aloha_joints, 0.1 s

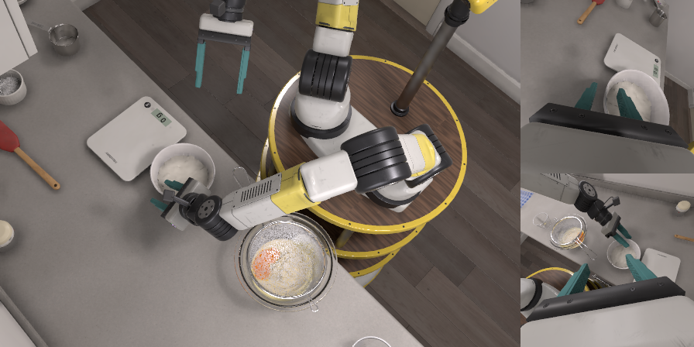R joints -30 -41 -37 126 -5 59 133, 368 -252 303, 50 41 -76, 64 -77 0, 80. L joints -13 39 13 102 49 34 88, 572 -218 68, 1 -71 -70, -96 -20 19, 45. Camera 874 246 1308, -37 -25 -89, -71 69 10
[-0.220, 0.684, 0.220, 1.784, 0.854, 0.597, 1.530, 0.41, -0.520, -0.720, -0.647, 2.194, -0.079, 1.036, 2.323, 0.73]

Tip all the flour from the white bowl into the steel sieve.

[-0.223, 0.684, 0.218, 1.783, 0.852, 0.598, 1.534, 0.05, -0.520, -0.720, -0.647, 2.193, -0.079, 1.036, 2.322, 0.73]
